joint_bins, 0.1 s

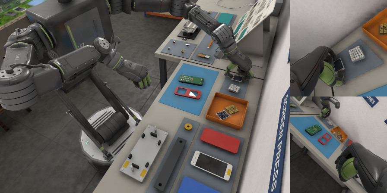R joints 101 30 -104 133 -137 71 -90, 401 -2 93, 16 8 -98, 89 43 18, 0, tips 21 44 81, 17 48 124, 6 44 75, -10 40 66, -23 39 60. L joints 75 46 -79 71 55 -57 45, 652 337 7, 1 0 -100, -98 -21 -1, 23, tips 16 -20 106, 17 -72 107, 6 -43 71, -9 -40 64, -21 -40 58. Torso joints 372. Base. Camera 822 -403 655, -49 47 -73, 76 65 -9

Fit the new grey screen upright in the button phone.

128 128 128 128 128 128 128 0 128 128 128 128 128 128 128 128 128 128 128 128 128 128 128 129 128 128 129 128 127 128 20 128 128 128 129 129 128 128 128 127 128 128 127 128 128 128 128 128 128 128
